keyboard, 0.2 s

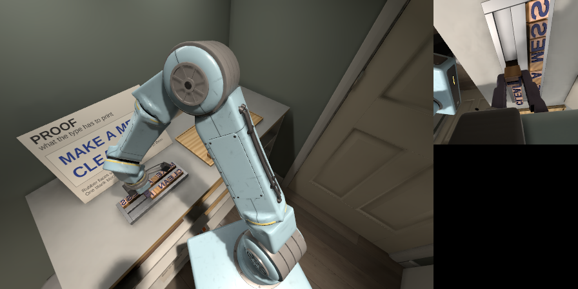R -245 563 267, 1 100 -1, -75 1 67, 25. Head -18 49. Camera 645, 0 75 66, 100 0 0

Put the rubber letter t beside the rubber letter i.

> a5 s7 x25
